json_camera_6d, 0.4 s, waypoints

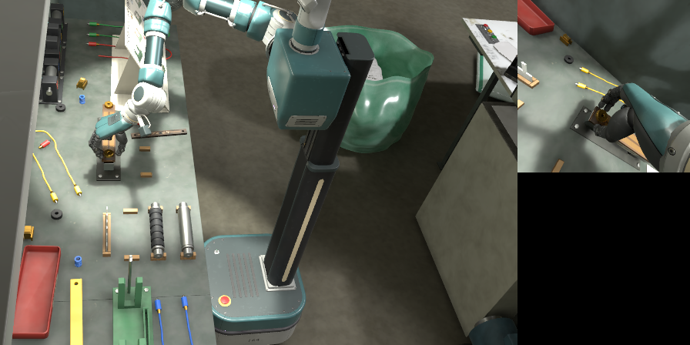R -429 -58 1756, -18 66 73, -96 4 -27, 34, tips 14 22 125, 24 71 125, 7 71 125, -10 40 66, -21 39 60. Base. Camera 1389, 18 -68 -72
{"arm": {"position": [-0.429, -0.058, 1.756], "rotation": [0.209, 0.751, -0.627, -0.962, 0.041, -0.271], "gripper": 0.034, "thumb": [0.014, 0.022, 0.125], "index": [0.024, 0.071, 0.125], "middle": [0.007, 0.071, 0.125], "ring": [-0.010, 0.040, 0.066], "little": [-0.021, 0.039, 0.060]}, "base": [0.000, 0.000, 0.000]}

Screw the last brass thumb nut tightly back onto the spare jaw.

{"arm": {"position": [-0.430, -0.058, 1.758], "rotation": [0.797, 0.529, -0.291, -0.577, 0.526, -0.625], "gripper": 0.034, "thumb": [0.015, 0.022, 0.125], "index": [0.024, 0.071, 0.125], "middle": [0.007, 0.071, 0.125], "ring": [-0.010, 0.040, 0.066], "little": [-0.021, 0.039, 0.060]}, "base": [0.000, 0.000, 0.000]}
